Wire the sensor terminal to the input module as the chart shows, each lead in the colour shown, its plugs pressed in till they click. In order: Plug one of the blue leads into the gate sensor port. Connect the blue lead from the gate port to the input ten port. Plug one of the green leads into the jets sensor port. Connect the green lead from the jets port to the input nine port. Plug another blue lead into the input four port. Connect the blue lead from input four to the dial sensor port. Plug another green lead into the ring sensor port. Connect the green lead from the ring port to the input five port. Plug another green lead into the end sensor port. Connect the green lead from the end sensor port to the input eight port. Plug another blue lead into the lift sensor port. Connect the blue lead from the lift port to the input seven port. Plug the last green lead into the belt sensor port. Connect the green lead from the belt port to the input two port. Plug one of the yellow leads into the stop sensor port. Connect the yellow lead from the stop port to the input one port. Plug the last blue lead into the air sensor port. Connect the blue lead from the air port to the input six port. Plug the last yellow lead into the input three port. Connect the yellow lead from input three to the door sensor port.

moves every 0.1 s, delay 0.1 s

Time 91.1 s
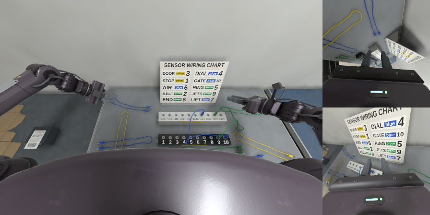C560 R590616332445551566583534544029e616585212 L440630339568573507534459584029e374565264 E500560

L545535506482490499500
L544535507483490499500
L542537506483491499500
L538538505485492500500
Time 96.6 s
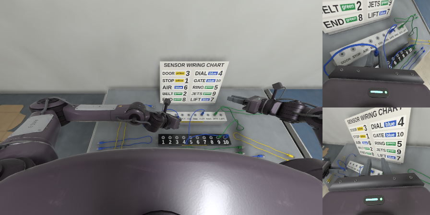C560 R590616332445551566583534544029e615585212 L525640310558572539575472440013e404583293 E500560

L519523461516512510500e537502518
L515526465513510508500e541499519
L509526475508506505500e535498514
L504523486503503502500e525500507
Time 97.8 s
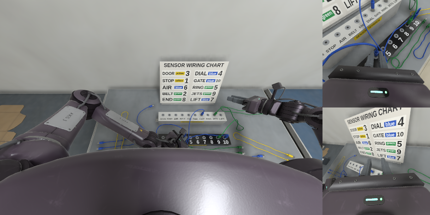C560 R589616332445551566583534544029e615585212 L534658292554571545564500423013e427585302 E500560

L499506499
L499506498
L499507499
L498508498
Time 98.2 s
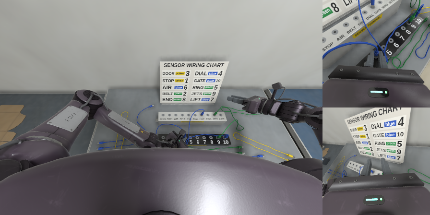C560 R589616332445551566583534544029e615585212 L534661292554570546564500423013e430585303 E500560

L497510498
L497511497
L496512497
L496510497
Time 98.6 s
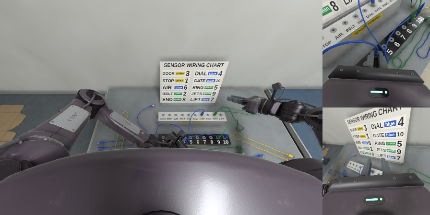C560 R590616332445551566583534544029e615585212 L534662292555569546564500423013e431585303 E500560

hold
L497506498
L498501499
L498500499
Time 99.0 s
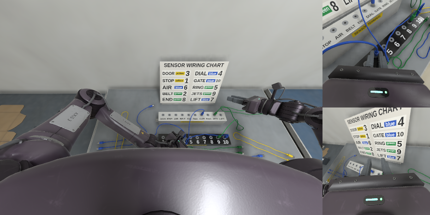C560 R590616332445551566583534544029e615585212 L534662292555570546564500423013e430585303 E500560

hold
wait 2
L498500499500500500516
hold
hold
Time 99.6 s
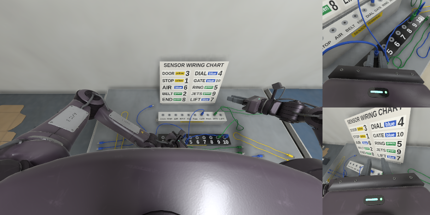C560 R589616332445551566583534544029e615585212 L533662292555570545564500423013e430585303 E500560

hold
hold
hold
R501498499500501500500 L498497497
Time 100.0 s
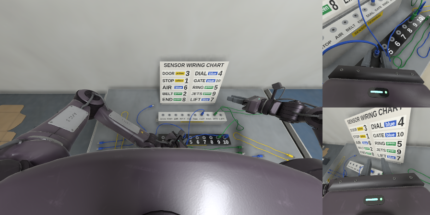C560 R589616332445551566583534544029e615585212 L533662292555571545564500423029e430585303 E500560

R508491497499506502500 L492486492
R516485494498511505500 L485474489
R522488492497517507500 L482464498499498499500
R525495492496521509500 L482460512496495497500
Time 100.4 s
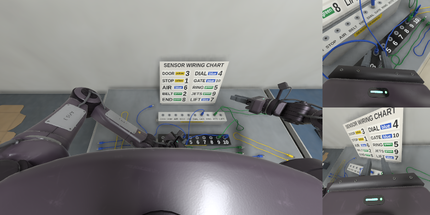C560 R593613331449550570586538536029e612586209 L530656290555571545564500423029e427582303 E500560

R526500492497522510500 L481463526491490493500
R527503492498522511500 L480470536487486489500
R527504493499522512500 L480478539486483488500
R528505493500522512500 L481484537485482488500
